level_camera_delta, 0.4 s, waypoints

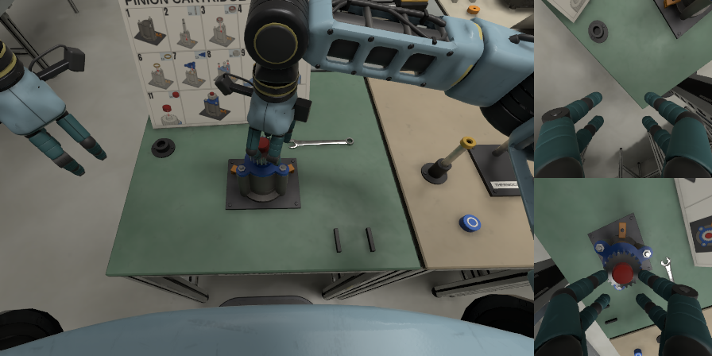R 10 380 285, -1 100 3, 36 -2 93, 39, tips 18 -27 131, 19 28 131, -19 26 131, -19 -26 131. L -300 329 241, 0 100 0, 76 0 -65, 54, tips 19 35 131, 19 -35 131, -19 -35 131, -19 35 131. Base. Camera 544, 0 87 49, 100 0 0

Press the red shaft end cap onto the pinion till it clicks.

R513479498498497499501t500500500i500500499m500500500r500500500 L500500500500500500501t500500500i500499500m500500500r500500500 B500500500
